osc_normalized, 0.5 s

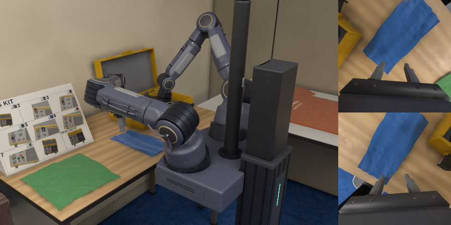R 412 -135 82, 7 6 -100, 59 -80 0, 56. L 557 -27 81, -8 -6 -100, -59 80 0, 54. Base. Camera -553 1018 778, 58 -72 -38, -78 -62 0

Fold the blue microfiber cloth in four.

[0.192, -0.011, -0.066, 0.049, -0.050, 0.544, 0.04, -0.196, 0.068, -0.066, -0.057, 0.047, 0.545, 0.08, 0.000, 0.000, 0.000]
